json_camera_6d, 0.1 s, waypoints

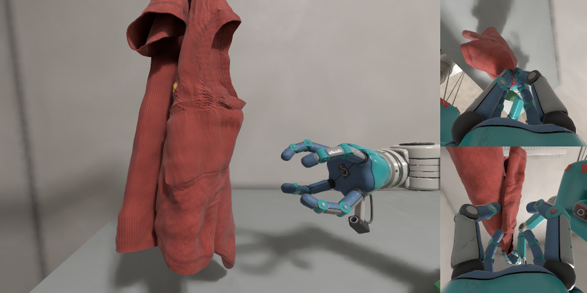R 111 42 282, -98 5 -20, 13 -63 -76, 55, tips 0 -34 123, 34 0 123, 0 34 123, -34 0 123. L -44 -236 266, 6 84 54, -34 -49 80, 1, tips 0 6 124, 7 0 128, 0 -8 125, -9 0 125. Base. Head 3 8. Camera 317, 0 -99 -14
{"right": {"position": [0.111, 0.042, 0.282], "rotation": [0.165, 0.773, -0.613, 0.128, -0.633, -0.764], "gripper": 0.055, "thumb": [0.000, -0.034, 0.123], "index": [0.034, 0.000, 0.123], "middle": [0.000, 0.034, 0.123], "ring": [-0.034, 0.000, 0.123]}, "left": {"position": [-0.044, -0.236, 0.266], "rotation": [-0.938, 0.232, -0.259, -0.343, -0.486, 0.804], "gripper": 0.001, "thumb": [0.000, 0.006, 0.124], "index": [0.007, 0.000, 0.128], "middle": [0.000, -0.008, 0.125], "ring": [-0.009, 0.000, 0.125]}, "base": [0.000, 0.000, 0.000], "head": [0.052, 0.140]}

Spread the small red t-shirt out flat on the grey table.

{"right": {"position": [0.095, 0.040, 0.291], "rotation": [0.215, 0.776, -0.593, 0.223, -0.630, -0.744], "gripper": 0.056, "thumb": [0.000, -0.035, 0.124], "index": [0.034, 0.000, 0.122], "middle": [0.000, 0.035, 0.123], "ring": [-0.034, 0.000, 0.122]}, "left": {"position": [-0.043, -0.237, 0.265], "rotation": [-0.957, 0.221, -0.186, -0.274, -0.489, 0.828], "gripper": 0.000, "thumb": [0.000, -0.024, 0.099], "index": [-0.042, 0.000, 0.084], "middle": [0.000, 0.032, 0.086], "ring": [0.031, 0.000, 0.085]}, "base": [0.000, 0.000, 0.000], "head": [0.052, 0.142]}
